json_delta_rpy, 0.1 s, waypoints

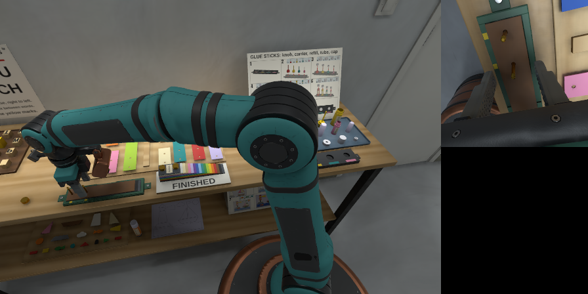R 442 621 829, 0 0 -100, 100 -7 0, 51. Camera -89 344 1448, 67 -21 -71, -27 -96 2

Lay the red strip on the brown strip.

{"arm": {"position": {"x": 17.1, "y": -65.7, "z": 35.1}, "rotation": {"roll": -0.1, "pitch": -0.2, "yaw": 14.9}, "grip": 0.49}}
